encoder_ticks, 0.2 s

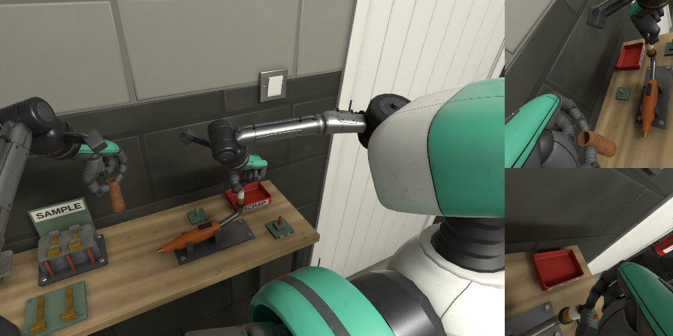R joints 114 -5 -98 72 79 -110 126, 512 63 149, 0 -1 -100, 58 -82 0, 0, tips 20 36 106, 19 55 108, 6 45 63, -10 42 56, -22 42 51. L joints -49 108 74 87 118 -74 -31, 527 350 243, 0 0 -100, -70 72 0, 8, tips 16 -31 108, 18 -64 110, 6 -45 63, -10 -43 56, -22 -42 51. Torso joints 227. Base. Camera -53 342 639, 73 -39 -56, -47 -88 1
3346,1994,927,2871,2945,802,3478,0,20,36,106,19,55,108,6,45,63,-10,42,56,-22,42,51,1495,3280,2889,3036,3393,1206,1698,8,16,-31,108,18,-64,110,6,-45,63,-10,-43,56,-22,-42,51,227,0,0,2048

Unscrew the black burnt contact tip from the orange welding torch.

3376,2075,918,3000,2901,930,3308,1,22,62,87,25,30,86,6,44,63,-10,43,56,-21,41,52,1498,3283,2891,3030,3395,1202,1696,0,21,-58,89,24,-36,89,6,-45,63,-11,-43,55,-21,-41,51,225,0,0,2048
